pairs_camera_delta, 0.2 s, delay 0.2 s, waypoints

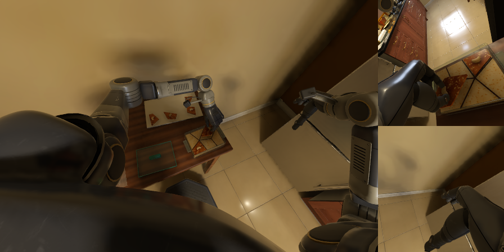R 401 -46 468, 3 43 90, 40 -83 38, 96, tips 15 -12 123, 21 106 124, 4 106 125, -13 107 122, -28 104 102. L 111 9 669, 1 50 86, -57 -71 42, 8, tips 16 -30 124, 15 -60 125, 6 -45 62, -10 -42 56, -22 -42 51. Base. Head 20 60. Camera 799, 0 -50 -87

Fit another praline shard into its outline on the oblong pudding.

R: position x=-1 y=-1 z=+1 rotation rx=+0.8 ry=+0.1 rz=-0.2 | L: position x=-1 y=+1 z=+1 grip=-8 thumb thumb_x=+1 thumb_y=-10 thumb_z=-3 index index_x=+2 index_y=+11 index_z=-3 middle middle_x=+0 middle_y=+0 middle_z=+0 ring ring_x=+0 ring_y=+0 ring_z=+0 little little_x=+1 little_y=+0 little_z=+0 | base forward=+0 left=+0 turn_left=+0.0 | head pan=+0.1 tilt=+0.0
